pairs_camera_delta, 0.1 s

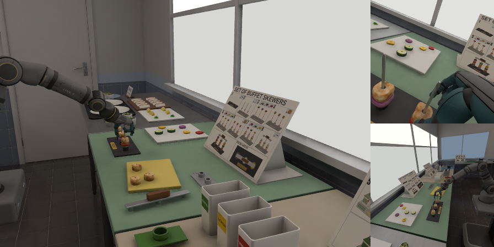R -254 44 1388, -11 78 62, 95 -9 29, 28, tips 12 12 105, 12 68 105, 5 36 62. Base. Camera 473, -1 -97 -25

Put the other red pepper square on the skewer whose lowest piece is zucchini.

position x=-1 y=-53 z=-14 rotation rx=+0.1 ry=+9.7 rz=+2.5 grip=+1 thumb thumb_x=+0 thumb_y=+0 thumb_z=+0 index index_x=+0 index_y=+0 index_z=+0 middle middle_x=+0 middle_y=+0 middle_z=+0
